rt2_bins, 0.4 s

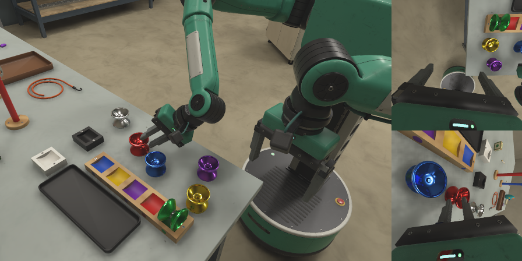R 745 -218 45, 47 -56 -68, 44 -52 73, 24. L 690 140 199, 0 0 -100, 0 -100 0, 110. Camera 1040 260 569, -54 -54 -65, -75 66 7

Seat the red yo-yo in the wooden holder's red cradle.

0 131 124 123 128 128 128 200 128 128 128 128 128 128 0
